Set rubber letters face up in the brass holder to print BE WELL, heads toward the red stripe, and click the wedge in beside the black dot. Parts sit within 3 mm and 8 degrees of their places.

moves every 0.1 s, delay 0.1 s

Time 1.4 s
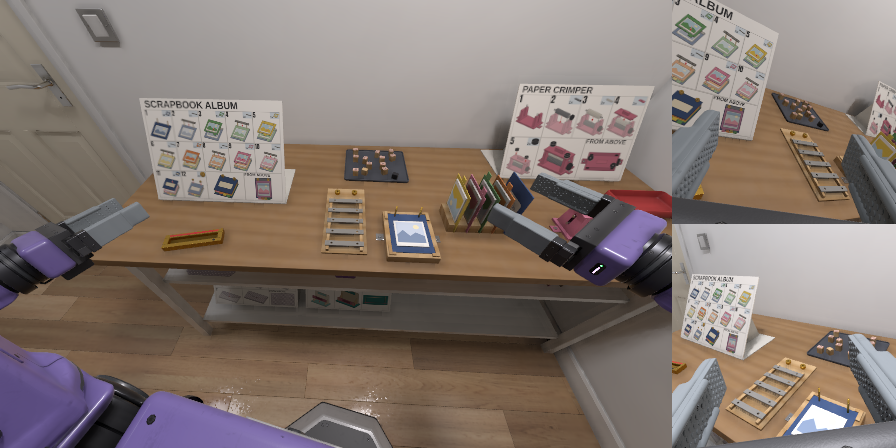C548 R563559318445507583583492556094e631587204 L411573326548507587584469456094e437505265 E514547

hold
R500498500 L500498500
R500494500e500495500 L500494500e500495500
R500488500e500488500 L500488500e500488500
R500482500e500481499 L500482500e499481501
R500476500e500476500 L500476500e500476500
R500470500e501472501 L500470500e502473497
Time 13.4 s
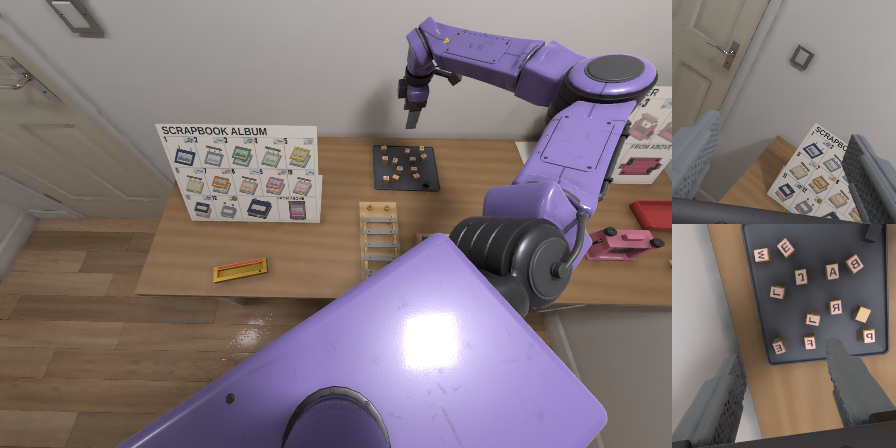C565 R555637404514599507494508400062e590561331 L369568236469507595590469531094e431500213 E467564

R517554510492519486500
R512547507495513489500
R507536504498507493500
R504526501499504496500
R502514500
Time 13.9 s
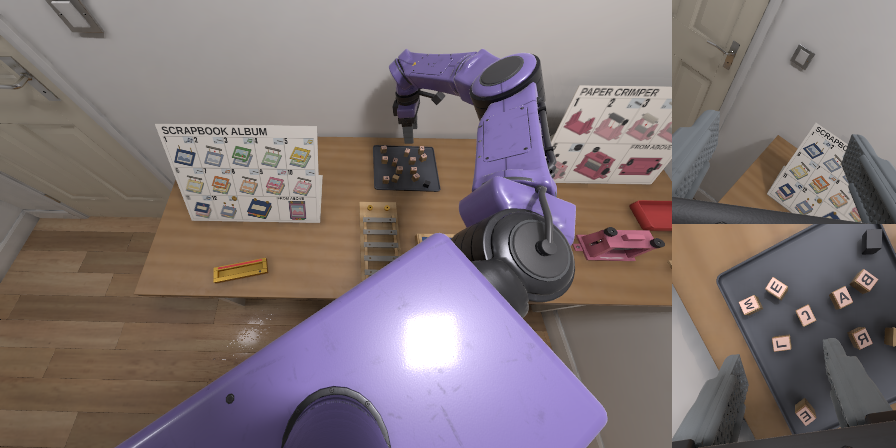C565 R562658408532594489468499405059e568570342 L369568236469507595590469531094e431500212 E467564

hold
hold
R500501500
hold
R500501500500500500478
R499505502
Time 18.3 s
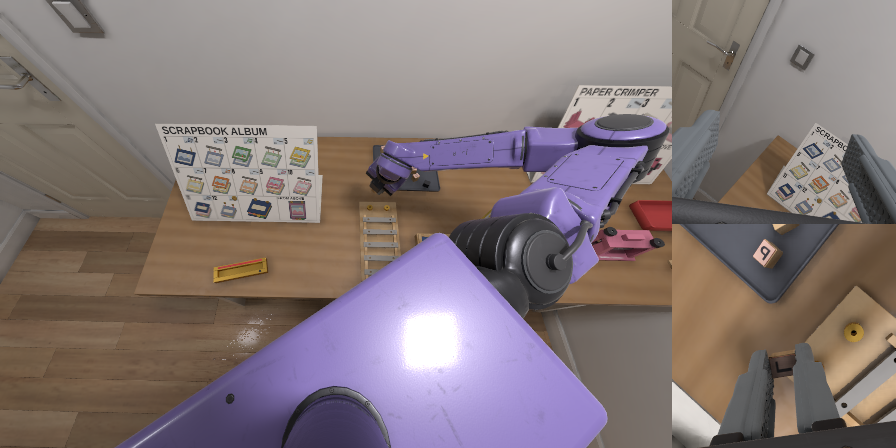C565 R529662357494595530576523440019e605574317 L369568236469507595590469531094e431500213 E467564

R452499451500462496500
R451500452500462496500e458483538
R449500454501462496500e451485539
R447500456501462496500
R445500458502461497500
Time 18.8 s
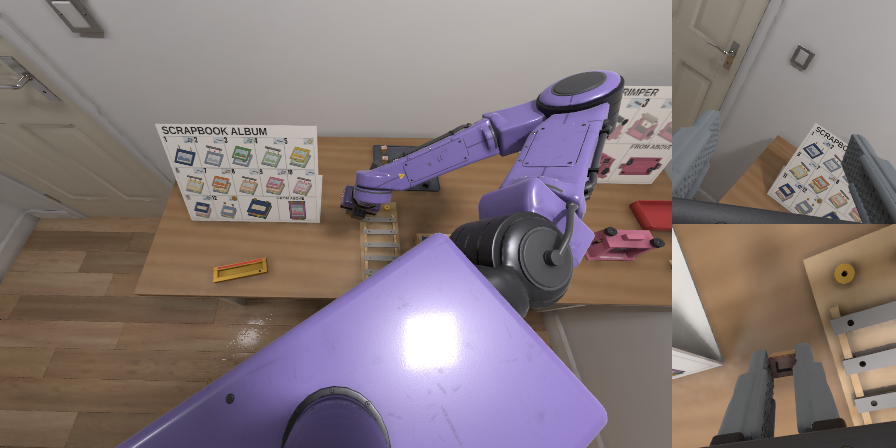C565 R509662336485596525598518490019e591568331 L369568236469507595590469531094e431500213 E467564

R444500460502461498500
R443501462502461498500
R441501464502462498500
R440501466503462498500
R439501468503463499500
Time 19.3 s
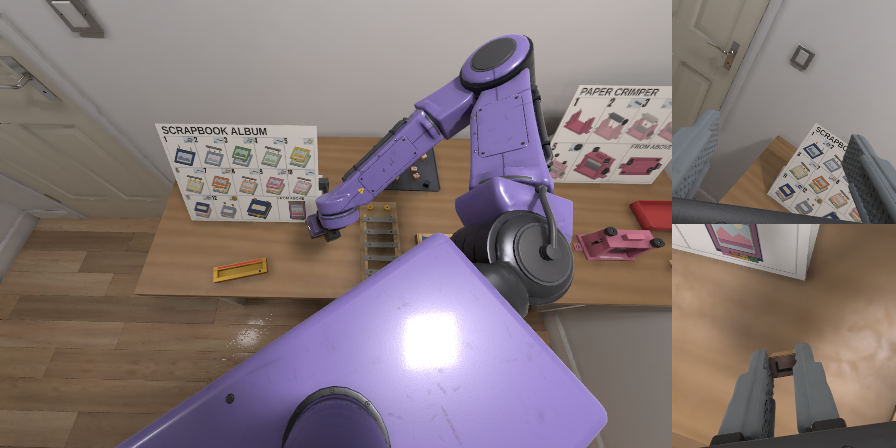C565 R485662320477596518588512545019e562563343 L369568236469507595590469531094e431500213 E467564

R438502469503463499500
R437502471502463499500
R436502473502463499500
R435502475502463499500
R435504477502464500500
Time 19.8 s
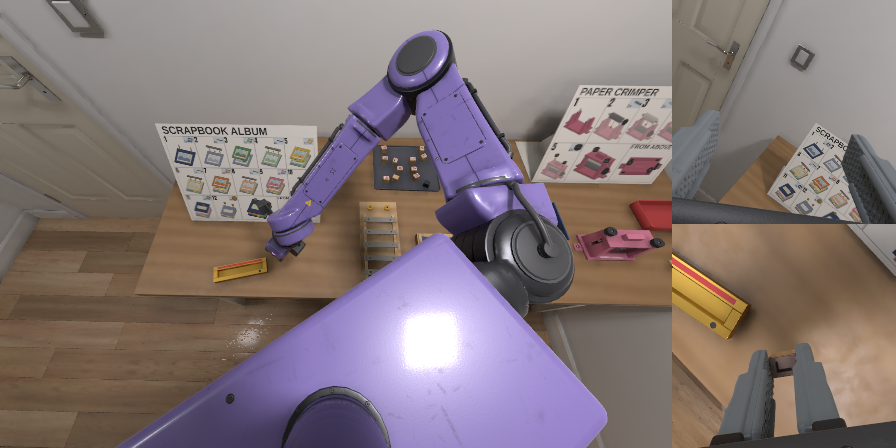C565 R460663307473596508552508585019e533562343 L369568236469507595590469531094e432500213 E467564

R434504479503464502500
R434505481503465503500
R433505483503466505500
R439506486503470505500
R447506490503475506500
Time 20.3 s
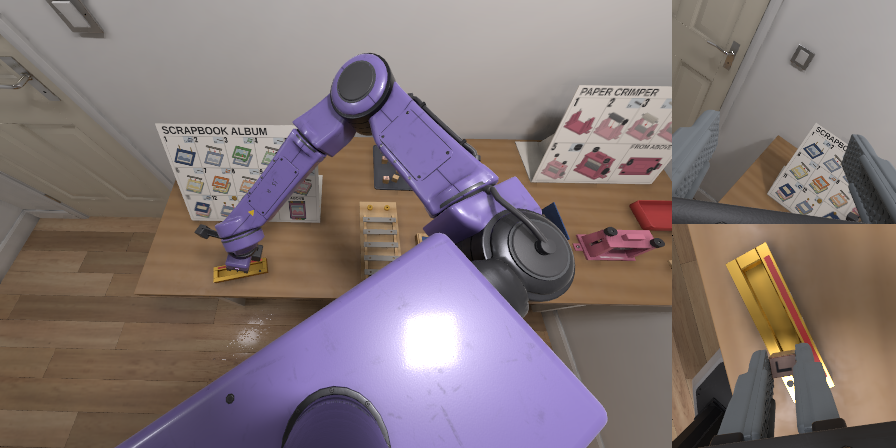C565 R432666298470595497502504600019e511565334 L369568236469507595590469531094e432500213 E467564

R461507493503482505500
R473507496502488504500
R485505499501493502500
R493503500
R497501501
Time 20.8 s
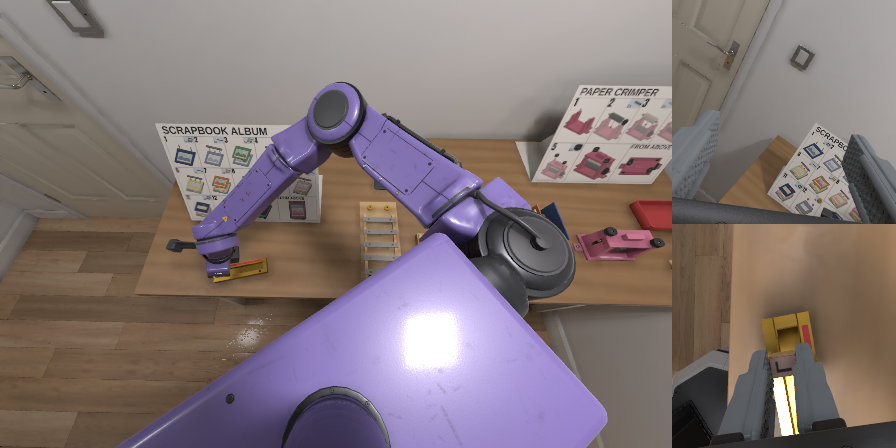C565 R419669295467594492479500598019e502571328 L369568236469507595590469531094e432500213 E467564

hold
hold
R494502500500500501500
R488505500501501501500
R488507500
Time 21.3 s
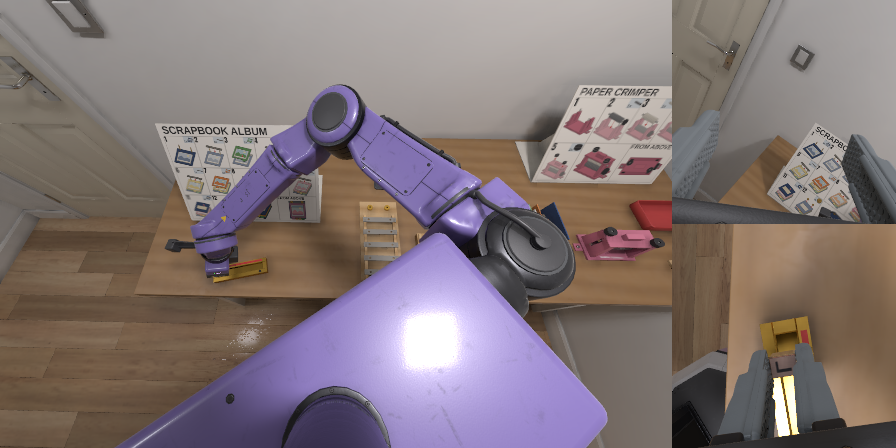C565 R418669295466594492478500598019e501572328 L369568236469507595590469531094e431500213 E467564

R493508501
R498509501
R501509500
R501509500
R500508501
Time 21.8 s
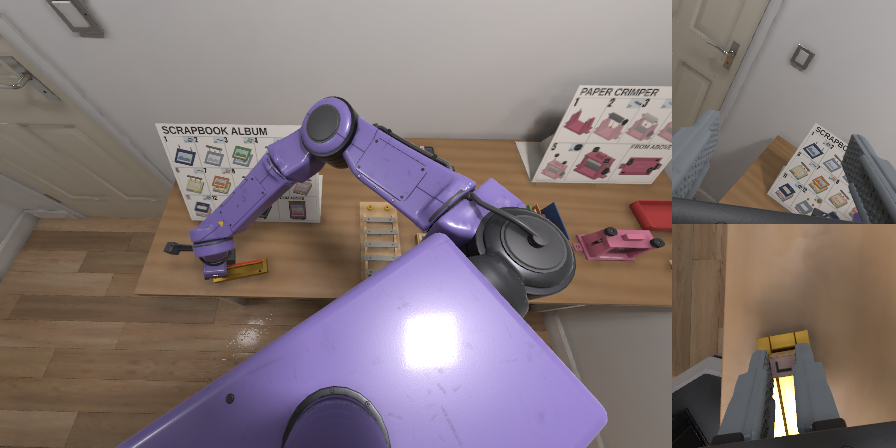C565 R415673295466594493479500598019e499575326 L369568236469507595590469531094e431500213 E467564

R500508501
R500508500
R500508500
R498506500
hold
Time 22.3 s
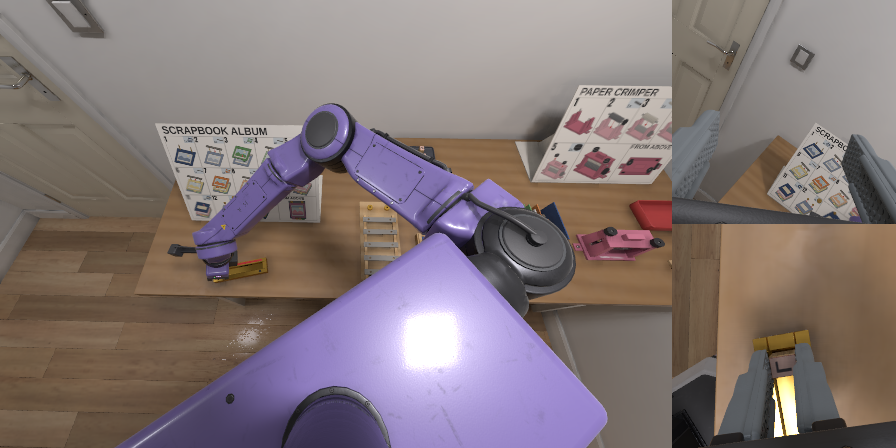C565 R415677295466594493479500598019e499578325 L369568236469507595590469531094e431500213 E467564

R498502500
R498501500
hold
hold
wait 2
R499501500500500500510
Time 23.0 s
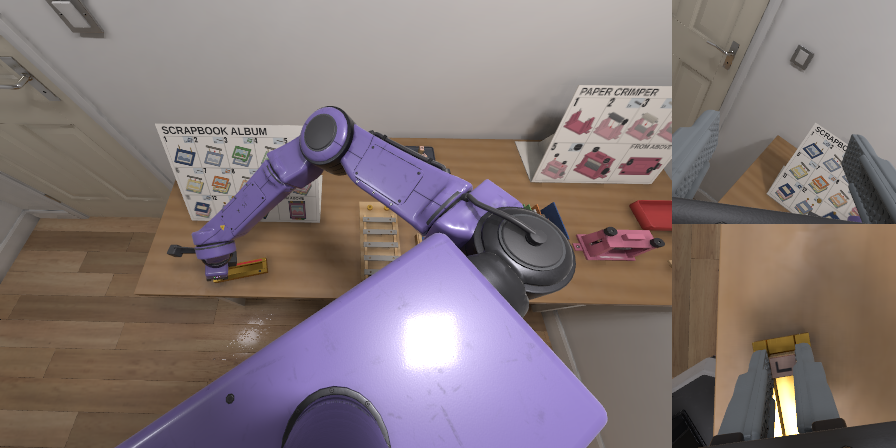C565 R414677295466594493479500598019e498579325 L369568236469507595590469531094e431500213 E467564

R499501500500500500508
hold
hold
R500499500
R501492500
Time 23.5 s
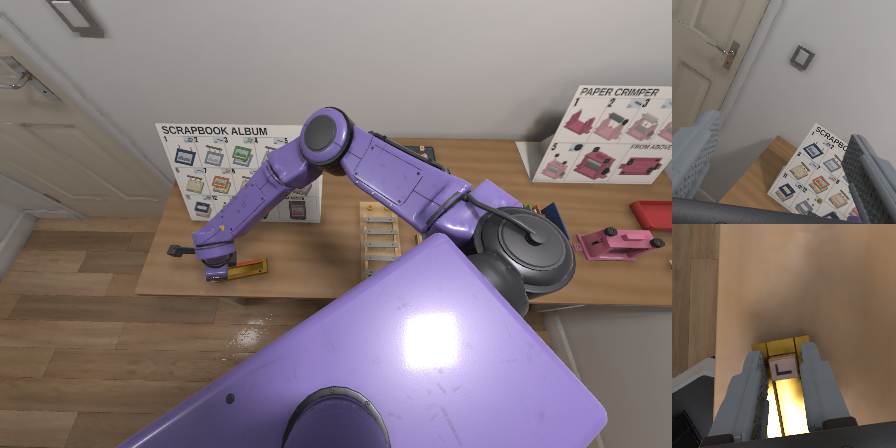C565 R414677295466594493479500598027e498579324 L369568236469507595590469531094e432500213 E467564

R502484500500501500500
R511477502499505499500
R523475503498512498500
R542479507496521497500
R556484509495529496500
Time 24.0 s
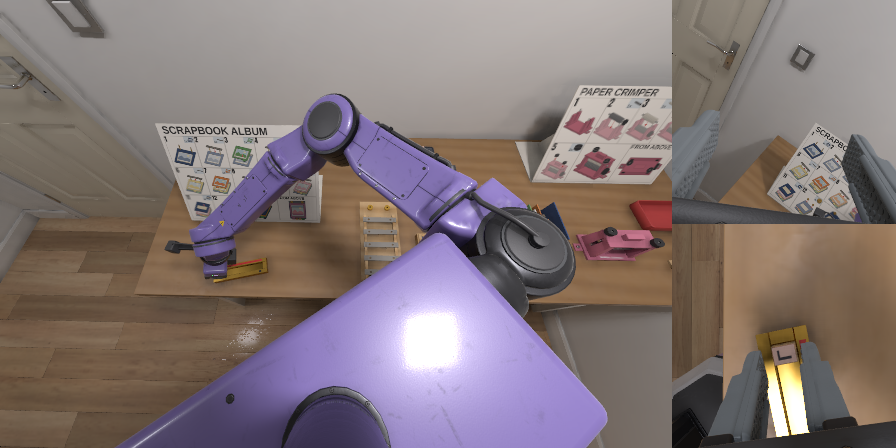C565 R417671295466594494484500599027e501573327 L369568236469507595590469531094e432500213 E467564

R566490513494535496500
R569493515494538496500
R569495517494540498500
R568495519495540499500
R568496522495541500500
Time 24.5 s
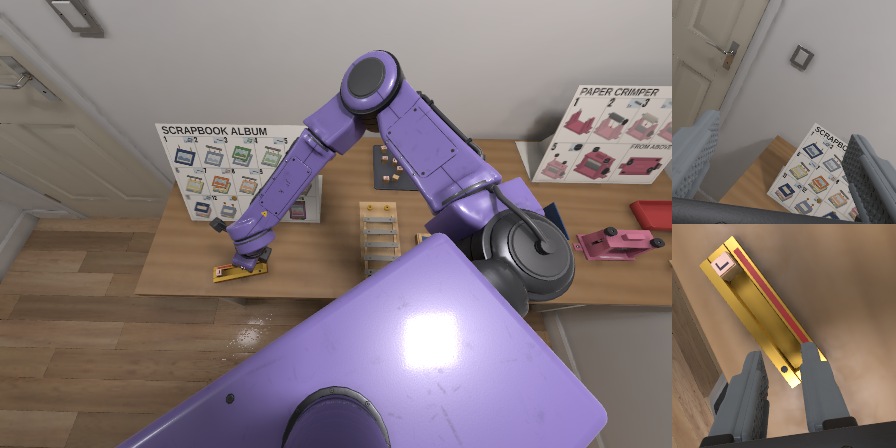C565 R443666301469595502532508594027e517565338 L369568236470507595590469531094e431500213 E467564

R568497525495542501500
R567498528495542502500e566501513
R566499530494543502500
R564499533494543502500
R562499535494544502500
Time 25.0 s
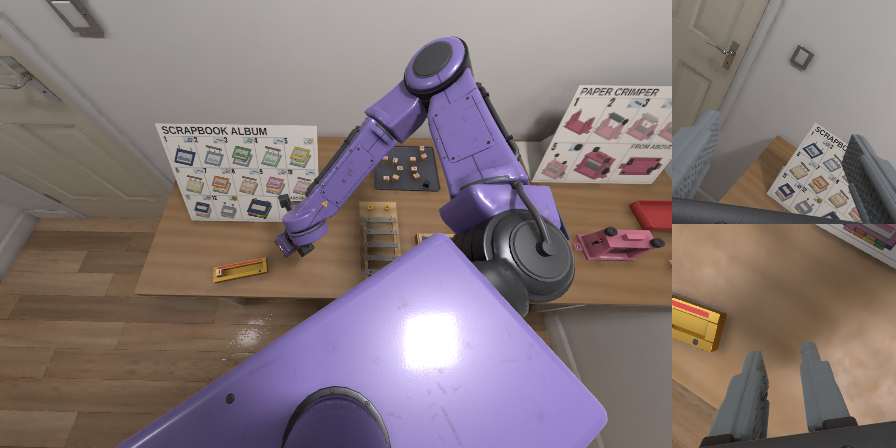C565 R471664311472595513579516559027e543565345 L369567236470507595590469531094e431500213 E467564

R561499538495544502500
R560500541495544502503
R559501544496544502500
R557501546496544503500
R555501549497544503500
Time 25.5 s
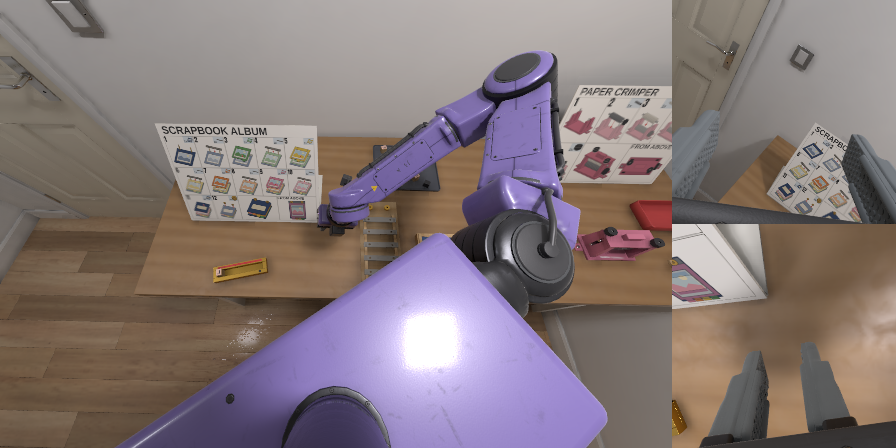C565 R496663328479595521598522499027e576568340 L369567236470507595590469531094e431500213 E467564

R552502551497544504500
R550503553497544504500
R548503554497544504500
R545503556496543503500
R543504557494542502500
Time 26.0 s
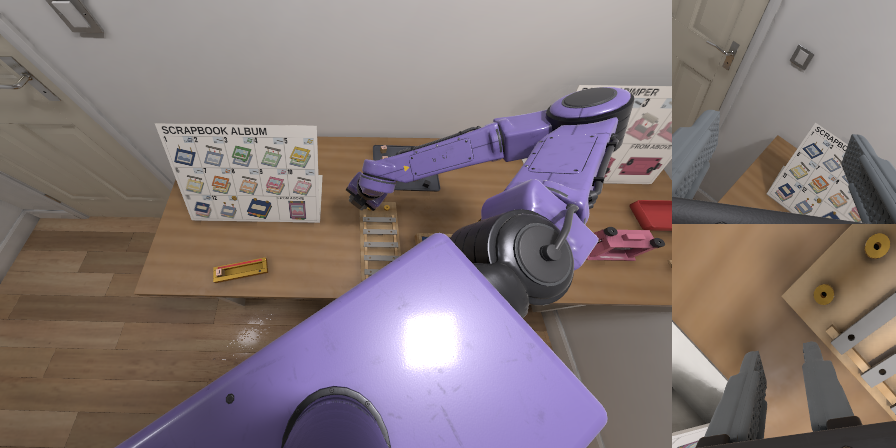C565 R517664349488596527576526440030e597572326 L369567236469507595590469531094e431500213 E467564

R540504558492542500500
R538505558490542498500
R536505559489542494500
R535506559488541492500
R532506558488539489500
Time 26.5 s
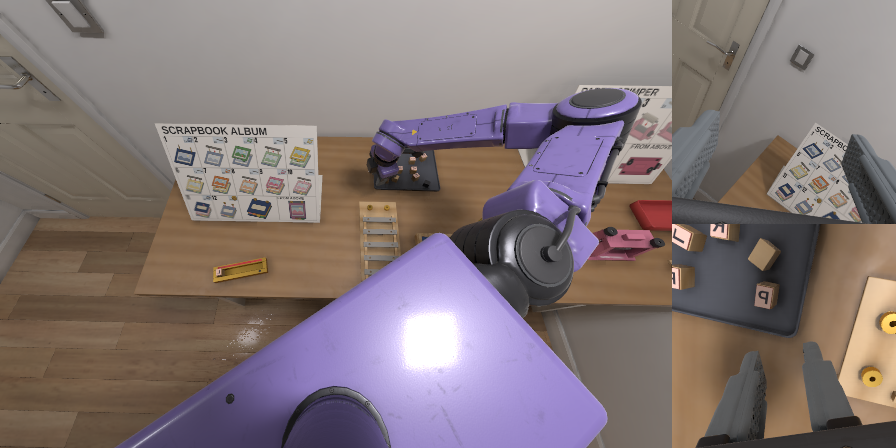C565 R534666374503598517526516405030e596571327 L369567236469507595590469531094e431500213 E467564

R528506554489536487500
R522506547491531486500
R517506538493525487500
R511507526495517490500
R507507517497511493500
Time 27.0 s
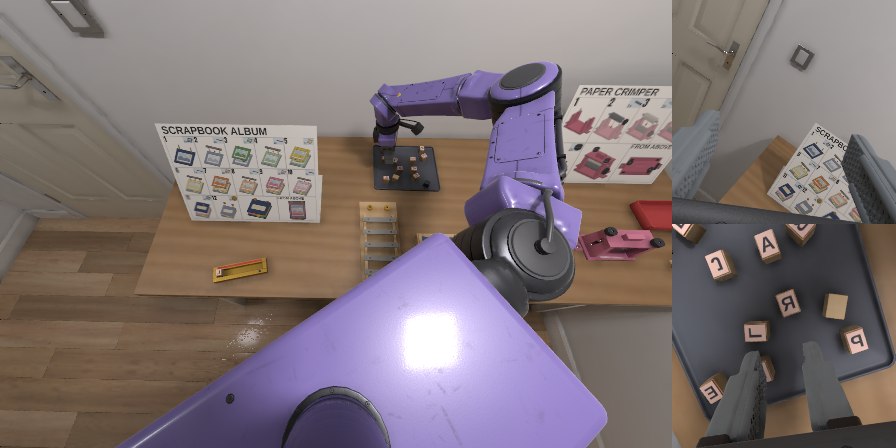C565 R546669395524597494476500403030e574571340 L369567236469507595590469531094e432500213 E467564

R504505509
hold
hold
hold
R503502499501500500497
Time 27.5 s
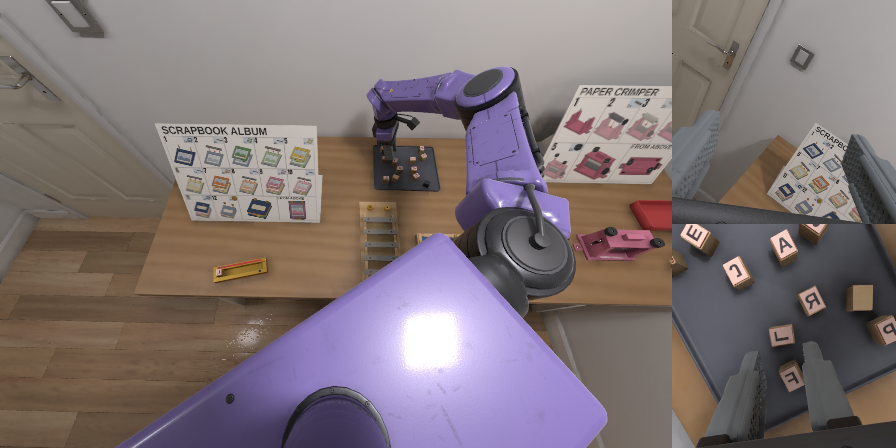C565 R547671400529595489467499406030e565575343 L369567236469507595590469531094e431500213 E467564

R505505498
R506509497
R506512497
R505513498
R504513498
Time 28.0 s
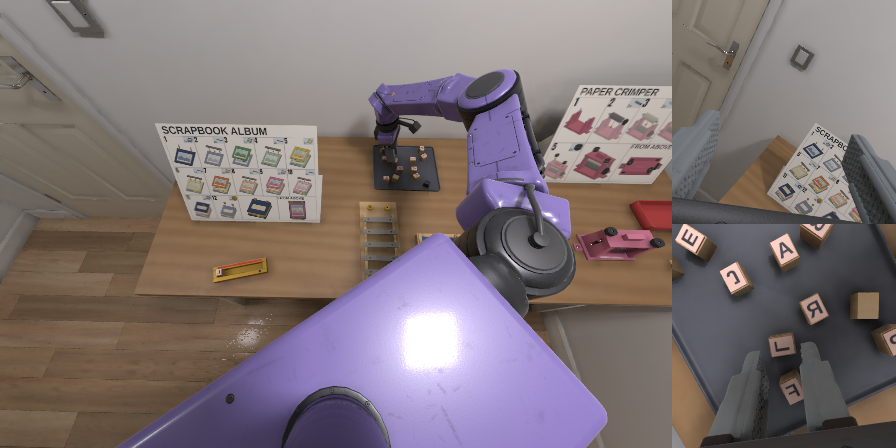C565 R549674399529595490467500406027e566575343 L369567236469507595590469531094e431500213 E467564

R503509499
R502506500
R501503500
R500501500
hold
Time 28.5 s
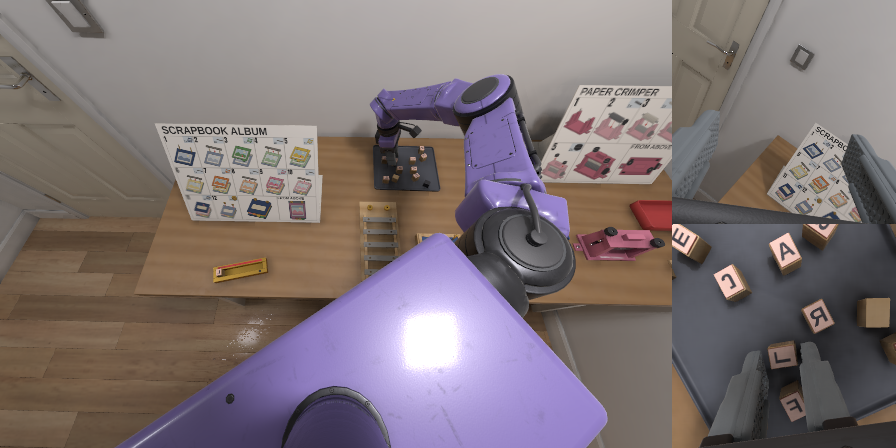C565 R550677399529595490467500406027e566578343 L369567236469507595590469531094e431500213 E467564

hold
R500500500500500499489
hold
hold
hold
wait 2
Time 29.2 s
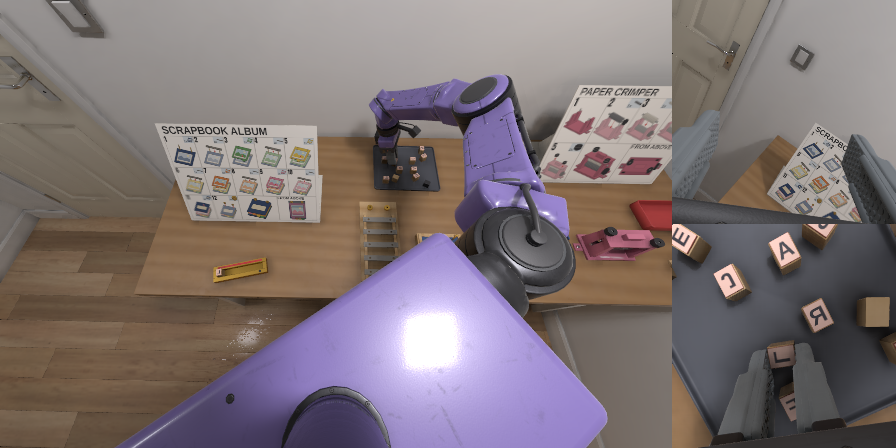C565 R550677399530595490467500406019e565578343 L369567236469507595590469531094e432500213 E467564

R500492500
R500484499501500501500
R498474495501497503500
R495471487502492505500
R489474475505483508500
R482482463508475512500
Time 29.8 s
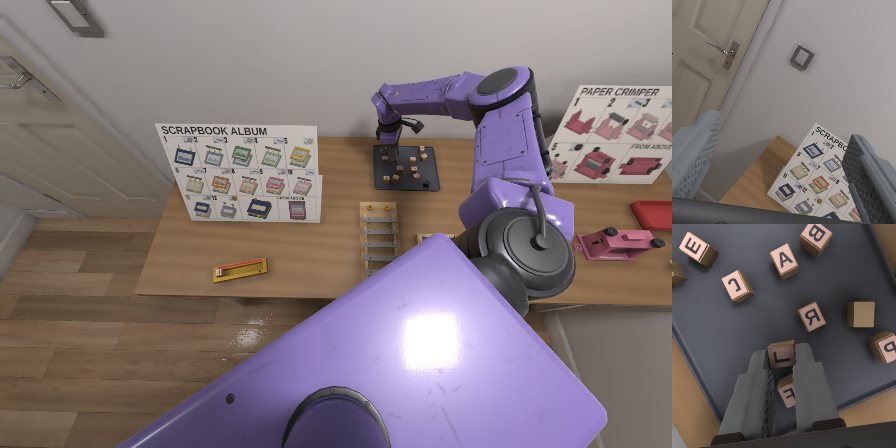C565 R550671397528596492470501405019e571572341 L369567236469507595590469531094e432500212 E467564

R476489452510467514500
R470492447511463514500
R467493444511460511500
R463494444511459508500
R462495443511458505500
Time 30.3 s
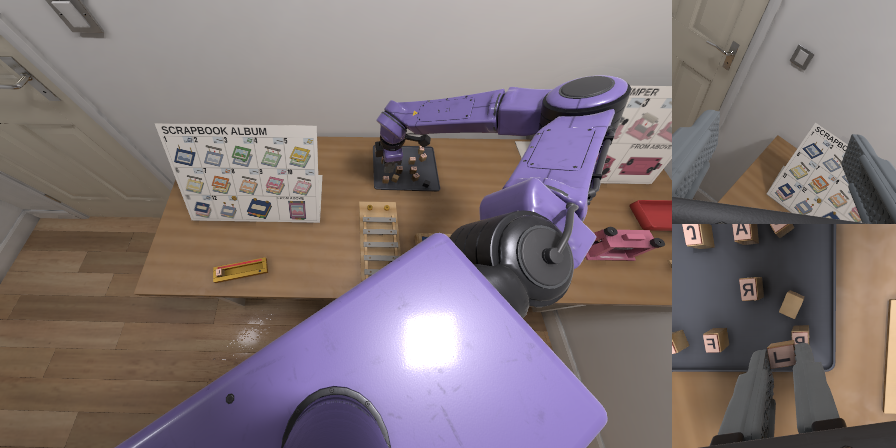C565 R540665379509599515514513402019e595569328 L369567236469507595590469531094e431500213 E467564

R460495444510458502500
R459496444508458499500
R458496445506458497500
R456498446504457496500
R454498448502457495500e474492526
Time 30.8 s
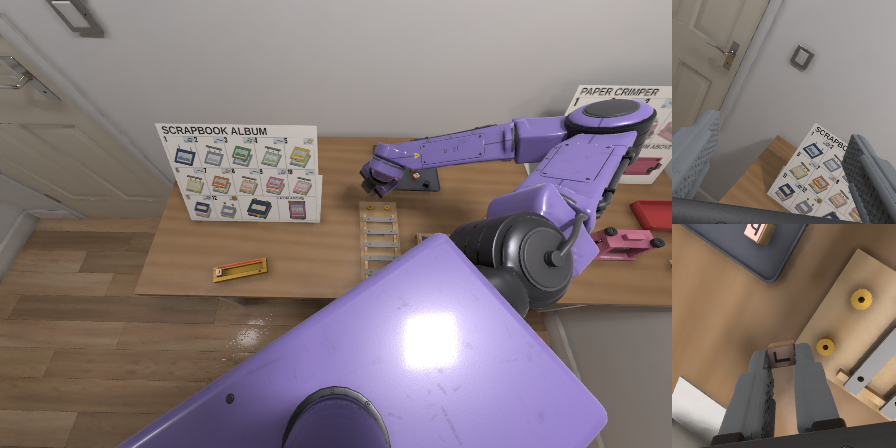C565 R524662355493596529567526431019e601572323 L369567236469507595590469531094e431500213 E467564

R452499449502456494500
R450499450502456495500
R448499452502456495500
R446500454502456496500
R444500458503457496500
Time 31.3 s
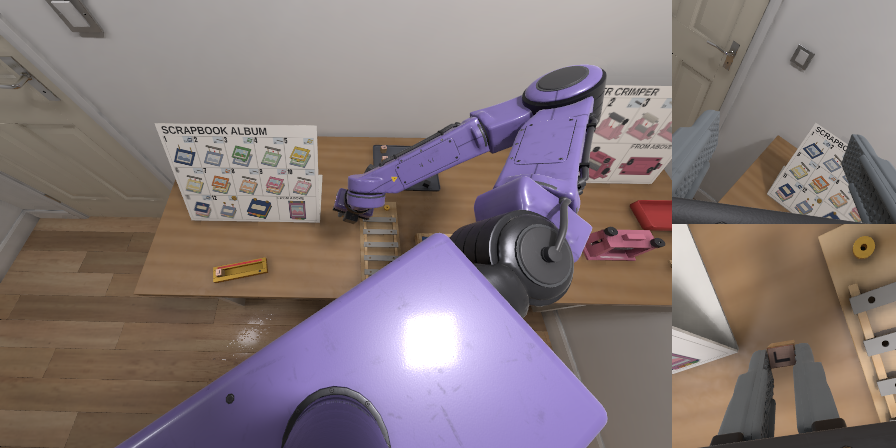C565 R504662333483595524597521487019e584567335 L369567236469507595590469531094e432500213 E467564

R442500460504456497500
R440501463505457497500
R439501465505457497500
R438502468505457497500
R436502469504458497500
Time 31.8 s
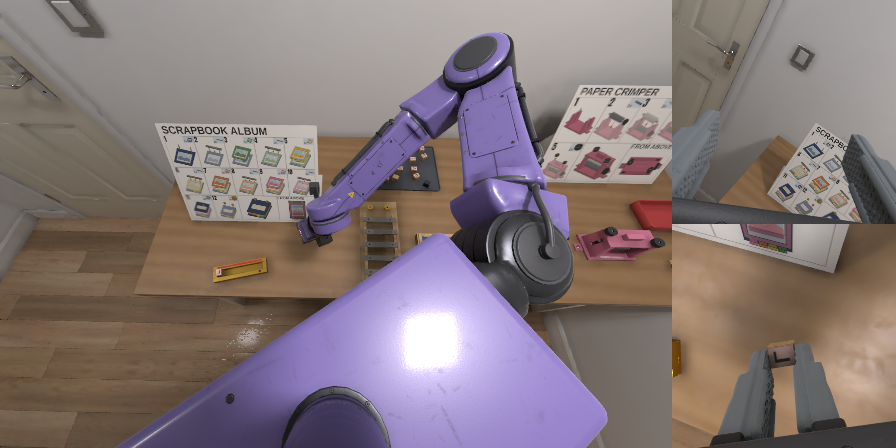C565 R480662316475595517586514549019e552563345 L369567236469507595590469531094e432500213 E467564

R435502472504458498500
R434503474503459498500
R434503477503459499500
R433504479503459500500
R432505482504460501500
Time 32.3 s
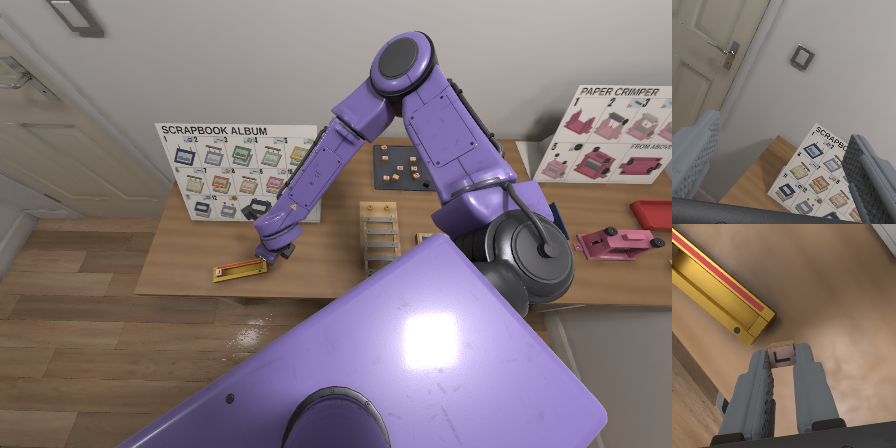C565 R453664304472596506542506591019e523561340 L369567236469507595590469531094e432500213 E467564

R433506485504462502500
R440506489504467503500
R450507492503473504500
R464507495502481504500
R476508498501488503500
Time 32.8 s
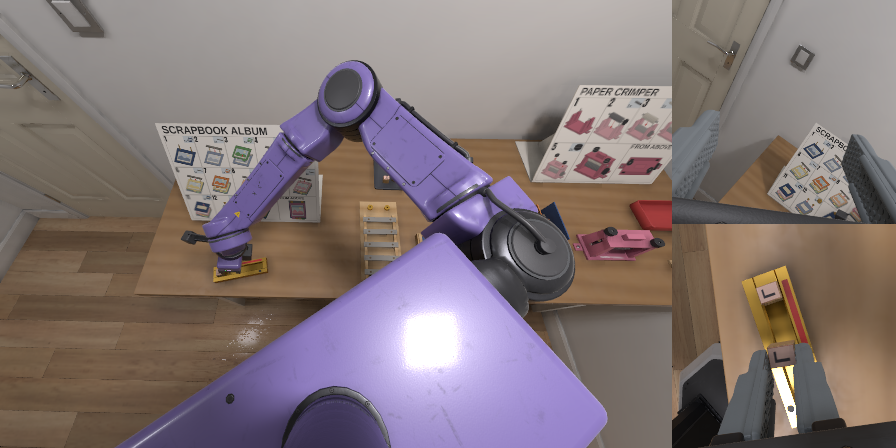C565 R427667297471595496490501599019e505566331 L369567236469507595590469531094e432500213 E467564

hold
hold
R498500501
hold
hold
R500506500
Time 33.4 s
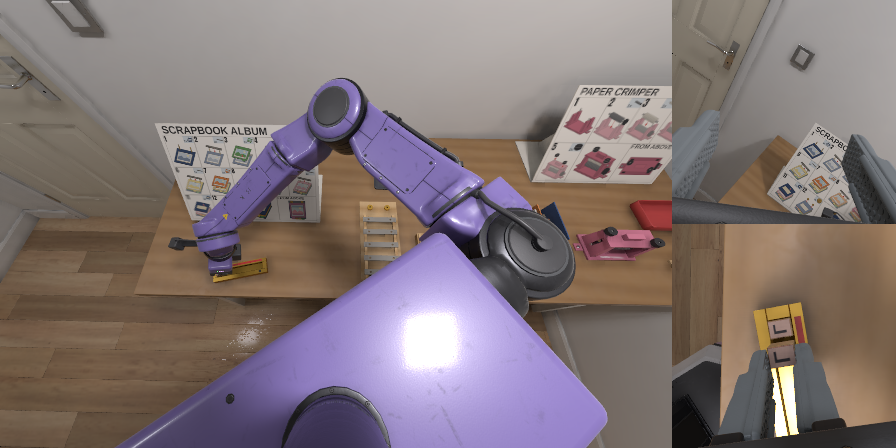C565 R421669296469595493479500598019e502570328 L369567236469507595590469531094e432500213 E467564

R500511500
R501514500500499500500
R500512500
R500510500
R500509499
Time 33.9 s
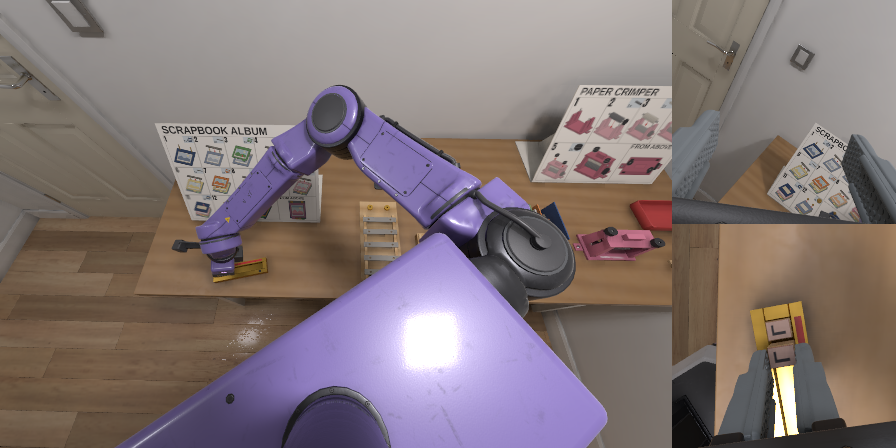C565 R421673296469595493479500598019e501573328 L369567236469507595590469531094e432500213 E467564

R500508500
R500507500
R499506500
R499505500
R498504500
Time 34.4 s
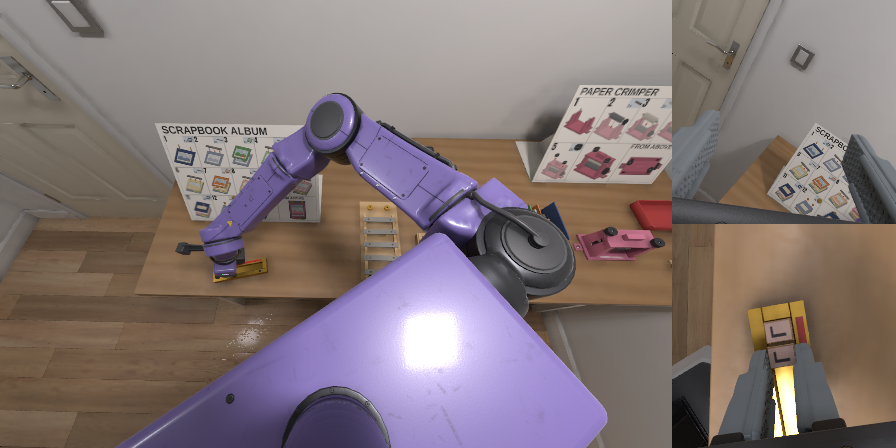C565 R421676296469595493478500598019e501575327 L369567236469507595590469531094e432500213 E467564

R498503500
hold
hold
hold
R498502500500500500508
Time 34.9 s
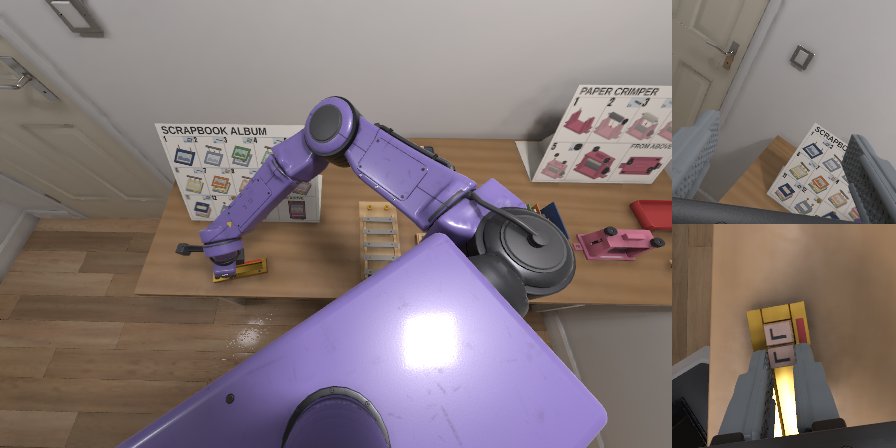C565 R420677296469595493478500598019e500576327 L369567236469507595590469531094e431500213 E467564

hold
hold
hold
R500499500
R500492500
R502484500500501500500
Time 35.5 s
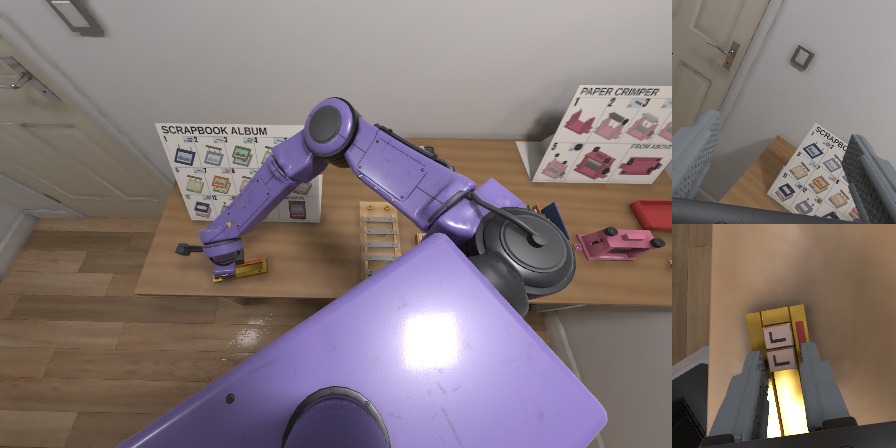C565 R420677296469595493478500598027e500576327 L369567236469507595590469531094e432500213 E467564

R510477502501503500500
R522475504502506499500
R540478507503510499500
R554484510503513499500
R564489514503516499500
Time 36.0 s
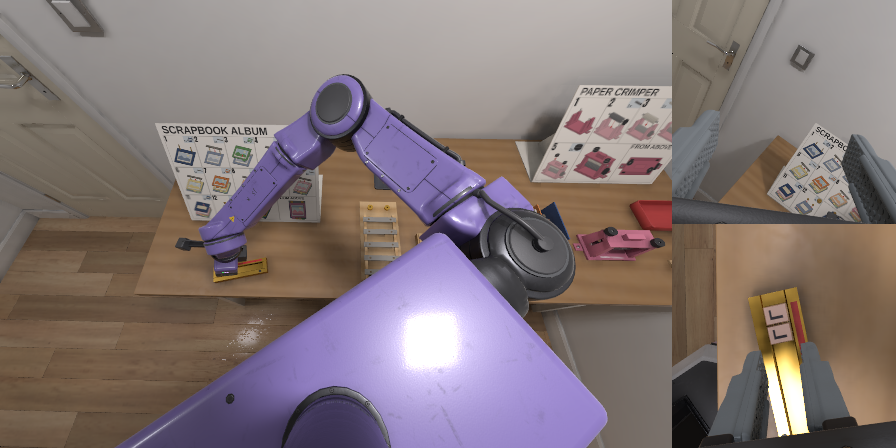C565 R426669297469595497484498599027e504568330 L369567236469507595590469531094e432500213 E467564

R567492516502517499500
R568494518502517499500
R567495520502518499500
R567496523502518499500
R566497526501518498500
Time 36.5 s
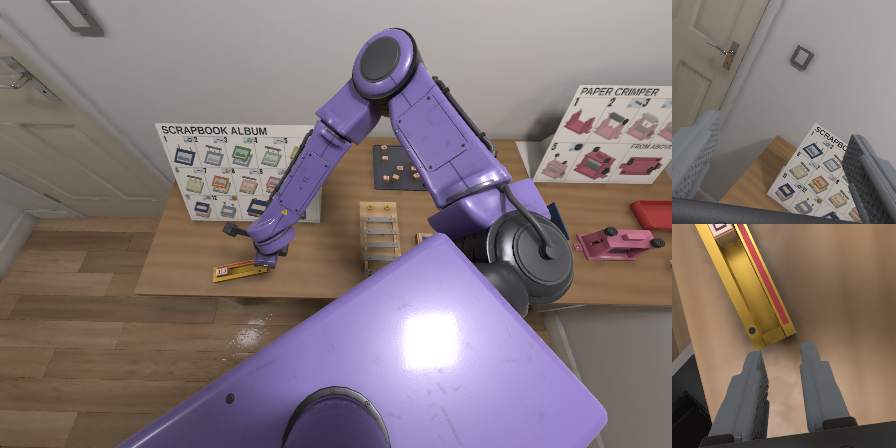C565 R453665304470595508508494600027e521558339 L369567236470507595590469531094e432500213 E467564

R565498528501518498500e554489511
R564498531500519498500e555490506
R562498534501520498500e559491503
R561499537501520498500e563493499
R559499540501520497500
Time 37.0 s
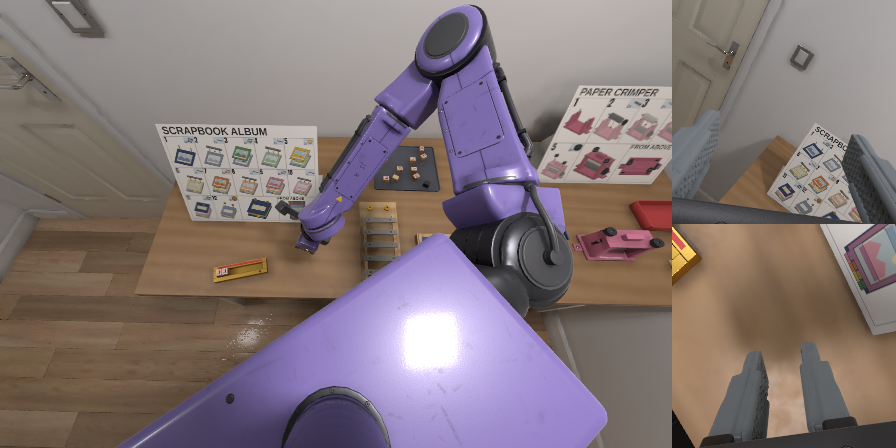C565 R480664316474595516534493594027e544555343 L369568236470507595590469531094e431500213 E467564

R558499542501520497503
R556500545501520497500
R554501547502520498500
R551501550502519498500
R549501552502519498500
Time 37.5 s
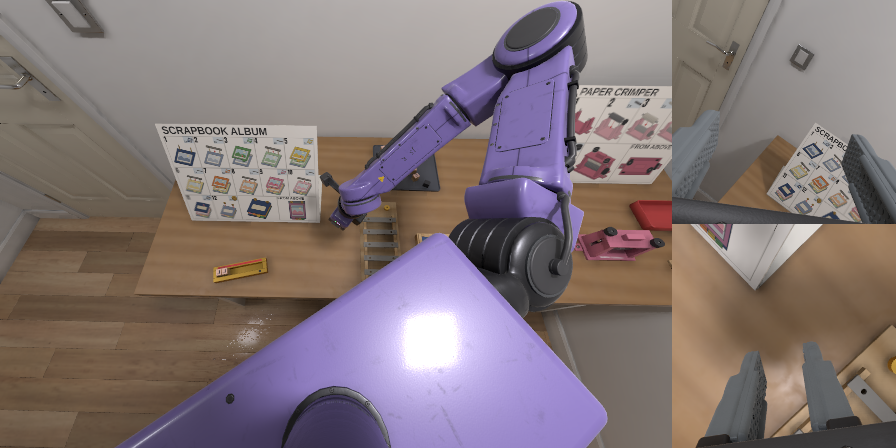C565 R504663334483596524559491580030e571552339 L369568236470507595590469531094e431500213 E467564

R547501555502519499500
R544502556501520499500
R541503558501519500500
R539503560500519501500
R536503562500518502500
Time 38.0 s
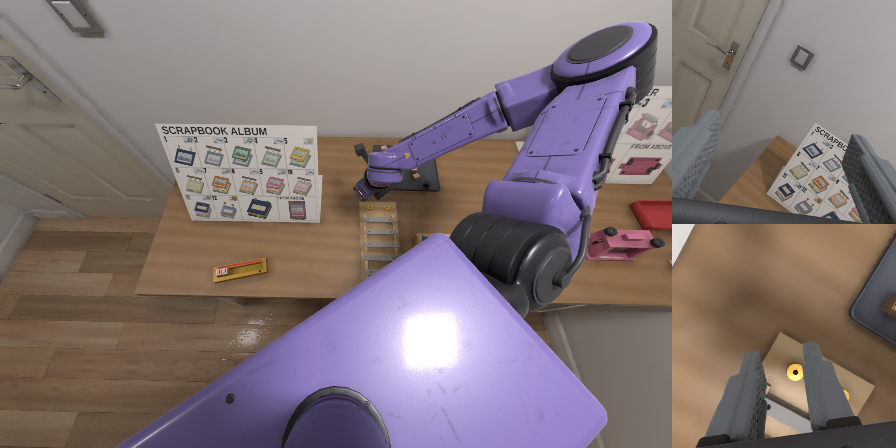C565 R522664357490595529579490561030e588554331 L369568236469507595590469531094e431500213 E467564

R533503563500518503500
R529504563500517503500
R527505563500516504500
R524506564500516504500
R522507564500515505500
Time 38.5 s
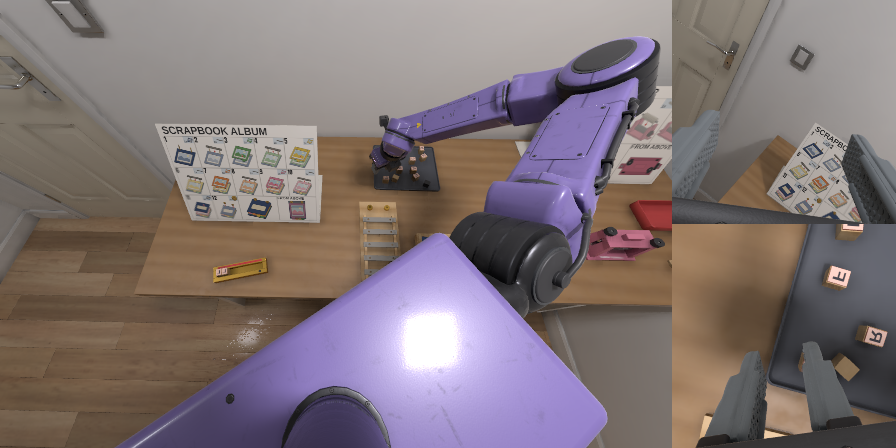C565 R536665383494595530592494539030e590557330 L369568236469507595590469531094e431500213 E467564

R517507557500514504500
R513508547501511504500
R508508533501508502500
R506508521501505502500
R503505511
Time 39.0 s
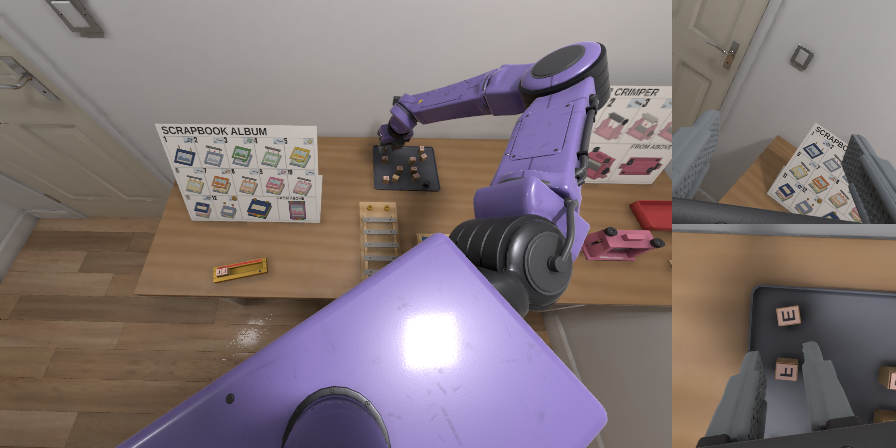C565 R543669405494595531598500521030e582562336 L369568236469507595590469531094e431500213 E467564

R501503505
hold
hold
hold
R500504502500500499497
